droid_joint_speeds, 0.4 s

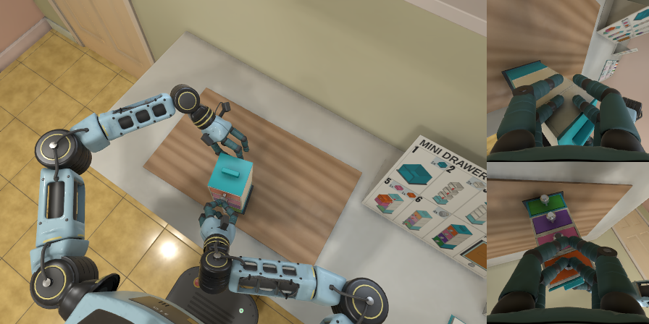R joints 80 19 -88 134 35 -87 17, 376 82 1026, 62 41 -67, -23 91 34, 0, tips 18 -5 131, 19 8 131, -19 9 131, -19 -7 130. L joints 95 48 -98 81 137 -65 120, 542 118 1037, -3 -72 -69, 15 -69 71, 12, tips 19 14 131, 19 -14 131, -19 -14 131, -19 15 131. Torso joints 706. Base. Camera 253 -72 1855, 31 19 -93, 51 -86 0

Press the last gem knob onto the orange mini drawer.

[0.00, -0.03, 0.00, 0.08, 0.00, -0.09, 0.06, 1.00, 0.000, 0.000, 0.000, 0.000, 0.000, 0.000, 0.000, 0.000, 0.000, 0.000, 0.000, 0.000, -0.01, -0.06, 0.02, -0.14, 0.02, -0.07, -0.04, 0.88, 0.000, 0.000, 0.000, 0.000, 0.000, 0.000, 0.000, -0.003, 0.001, 0.000, -0.002, 0.001, 0.000, 0.000, 0.000, 0.000]
